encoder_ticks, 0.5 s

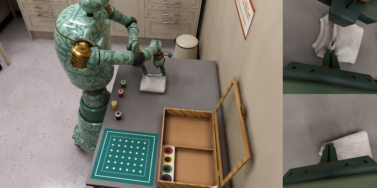R joints 78 -21 -108 52 91 -97 -66, 482 106 46, 32 -22 -92, -8 -98 21, 3. L joints 42 42 -79 131 47 -92 117, 356 98 47, 42 -23 -88, 3 -96 27, 4. Torso joints 351. Base. Camera 497 -1266 1261, -9 69 -72, 99 11 -1
2937,1813,823,2643,3082,948,1298,3,2526,2528,1152,3533,2581,999,3381,4,351,0,0,2048

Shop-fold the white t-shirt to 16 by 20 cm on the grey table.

2920,1813,819,2636,3040,998,1276,14,2516,2531,1140,3522,2562,987,3370,14,351,0,0,2048
